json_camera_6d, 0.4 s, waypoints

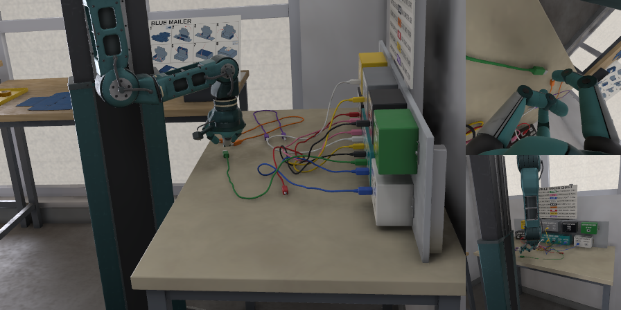R -21 -33 1640, -3 52 86, -14 -85 51, 37, tips 0 29 107, 22 13 152, -22 13 152. Base. Camera 554, -7 -94 -33
{"arm": {"position": [-0.021, -0.033, 1.640], "rotation": [-0.989, 0.108, -0.100, -0.144, -0.849, 0.508], "gripper": 0.037, "thumb": [0.000, 0.029, 0.107], "index": [0.022, 0.013, 0.152], "middle": [-0.022, 0.013, 0.152]}, "base": [0.000, 0.000, 0.000]}

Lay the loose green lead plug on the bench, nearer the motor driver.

{"arm": {"position": [-0.017, 0.000, 1.653], "rotation": [-0.989, 0.110, -0.098, -0.145, -0.848, 0.510], "gripper": 0.037, "thumb": [0.000, 0.029, 0.107], "index": [0.022, 0.013, 0.152], "middle": [-0.022, 0.013, 0.152]}, "base": [0.000, 0.000, 0.000]}
